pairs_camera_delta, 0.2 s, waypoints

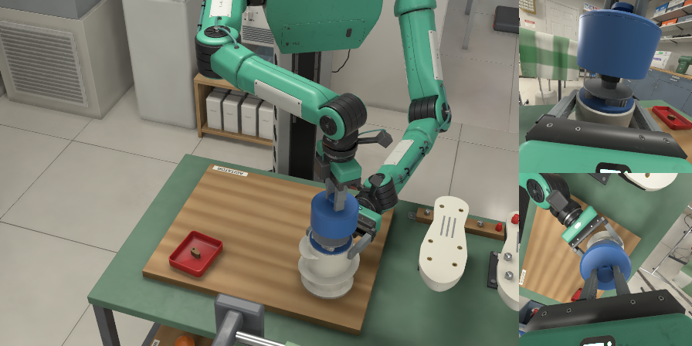R 156 54 1358, 1 76 64, 35 60 -72, 28. L 157 150 1441, -63 50 -59, -77 -40 49, 98. Base. Camera 1184, -1 -77 -64

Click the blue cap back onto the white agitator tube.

R: position x=-3 y=+27 z=+20 rotation rx=+0.1 ry=-0.2 rz=+0.1 grip=-9 | L: position x=+0 y=+2 z=+1 rotation rx=+0.3 ry=+0.6 rz=-0.5 grip=-18 | base forward=+0 left=+0 turn_left=+0.0
